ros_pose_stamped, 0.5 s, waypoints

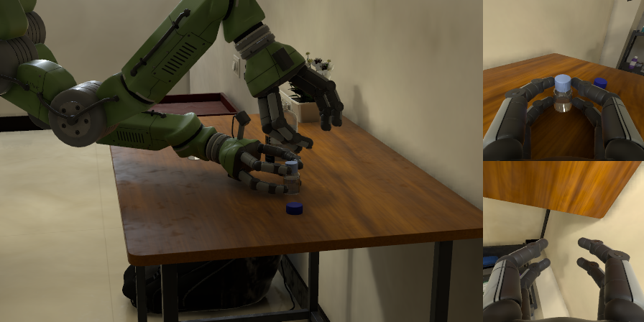R 560 -430 182, 52 -26 -82, 83 36 42, 45, tips 18 -31 147, 18 30 147, -18 30 147, -18 -31 147. L 586 -178 33, 68 -72 -18, -73 -68 -2, 21, tips 19 17 146, 18 -20 147, -18 -23 147, -18 22 147. Camera 215 -1587 481, 19 94 -28, 98 -20 -1
right_pose: {position: {x: 0.5596, y: -0.4301, z: 0.1822}, orientation: {x: 0.562, y: 0.769, z: 0.053, w: 0.299}}
right_gripper: {position: 0.0454}
right_thumb: {thumb_x: 0.0185, thumb_y: -0.0309, thumb_z: 0.1466}
right_index: {index_x: 0.0184, index_y: 0.0305, index_z: 0.1468}
right_middle: {middle_x: -0.0184, middle_y: 0.0302, middle_z: 0.1466}
right_ring: {ring_x: -0.0184, ring_y: -0.0307, ring_z: 0.1469}
left_pose: {position: {x: 0.5857, y: -0.1777, z: 0.0326}, orientation: {x: 0.701, y: -0.312, z: 0.592, w: 0.247}}
left_gripper: {position: 0.0215}
left_thumb: {thumb_x: 0.0186, thumb_y: 0.0174, thumb_z: 0.1464}
left_index: {index_x: 0.0184, index_y: -0.0200, index_z: 0.1467}
left_middle: {middle_x: -0.0184, middle_y: -0.0234, middle_z: 0.1472}
left_ring: {ring_x: -0.0184, ring_y: 0.0224, ring_z: 0.1466}

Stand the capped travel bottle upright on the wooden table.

right_gripper: {position: 0.0460}
right_thumb: {thumb_x: 0.0185, thumb_y: -0.0312, thumb_z: 0.1464}
right_index: {index_x: 0.0184, index_y: 0.0311, index_z: 0.1467}
right_middle: {middle_x: -0.0184, middle_y: 0.0303, middle_z: 0.1462}
right_ring: {ring_x: -0.0184, ring_y: -0.0306, ring_z: 0.1469}
left_pose: {position: {x: 0.5861, y: -0.1775, z: 0.0320}, orientation: {x: 0.701, y: -0.312, z: 0.592, w: 0.247}}
left_gripper: {position: 0.0548}
left_thumb: {thumb_x: 0.0186, thumb_y: 0.0353, thumb_z: 0.1466}
left_index: {index_x: 0.0184, index_y: -0.0352, index_z: 0.1467}
left_middle: {middle_x: -0.0184, middle_y: -0.0367, middle_z: 0.1467}
left_ring: {ring_x: -0.0184, ring_y: 0.0367, ring_z: 0.1467}
